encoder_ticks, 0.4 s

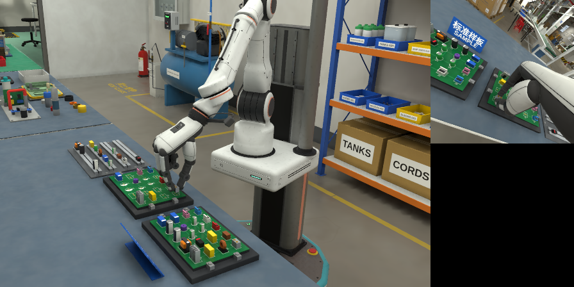R joints -16 -3 132 -60 33 72, 546 67 55, 2 0 -100, 92 -38 2, 0, tips 22 50 176, 23 77 179, 9 64 89, -15 61 79, -31 59 72. Torso joints 360. Base. Camera 1356 882 605, -72 -60 -35, -64 76 3
1870,2016,3556,1362,2423,2863,0,22,50,176,23,77,179,9,64,89,-15,61,79,-31,59,72,360,0,0,2048

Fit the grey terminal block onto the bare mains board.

1873,2023,3561,1349,2410,2879,0,24,68,170,26,58,171,9,63,89,-15,61,79,-30,59,72,360,0,0,2048
